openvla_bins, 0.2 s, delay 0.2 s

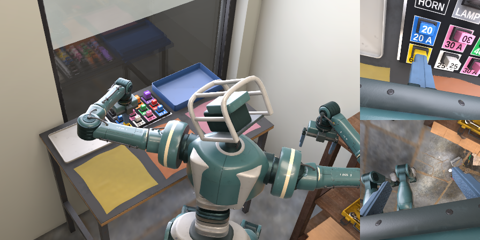R 564 113 1824, -4 71 70, 95 24 -20, 110. L -249 2 2030, -3 71 71, 80 -40 44, 0. Base. Camera 1493, 3 -71 -70

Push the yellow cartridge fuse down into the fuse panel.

128 128 128 128 128 128 255 137 120 130 128 128 128 0 128 128 128
